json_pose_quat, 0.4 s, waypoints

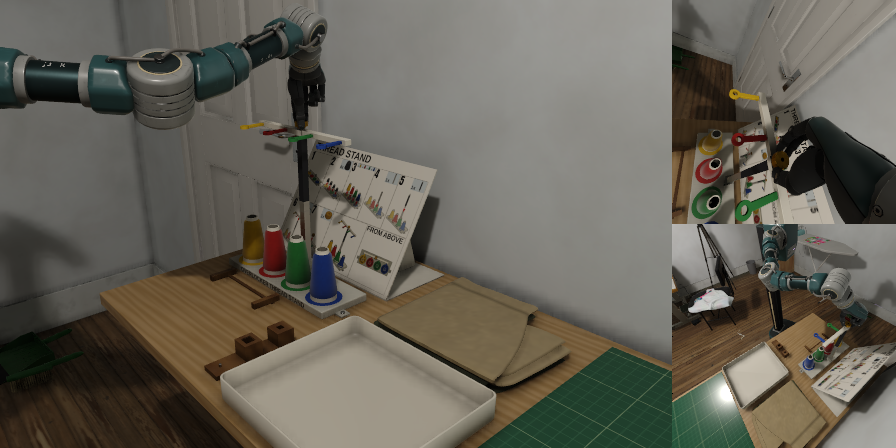R 629 -485 1149, 2 -1 -100, 88 47 2, 21, tips 15 29 124, 24 65 125, 6 65 125, -10 40 64, -21 39 58. Base. Camera -473 -1095 1384, 84 41 -35, 43 -90 -2
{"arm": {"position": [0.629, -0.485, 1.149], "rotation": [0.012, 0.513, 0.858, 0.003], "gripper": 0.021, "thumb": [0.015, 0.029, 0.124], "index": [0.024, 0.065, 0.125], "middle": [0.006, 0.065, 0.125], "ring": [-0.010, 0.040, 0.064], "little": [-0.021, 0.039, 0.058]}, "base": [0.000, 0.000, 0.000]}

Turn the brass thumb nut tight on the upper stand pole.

{"arm": {"position": [0.628, -0.484, 1.151], "rotation": [0.011, 0.797, 0.603, 0.007], "gripper": 0.006, "thumb": [0.016, 0.042, 0.120], "index": [0.023, 0.060, 0.123], "middle": [0.006, 0.057, 0.123], "ring": [-0.010, 0.040, 0.059], "little": [-0.020, 0.039, 0.055]}}
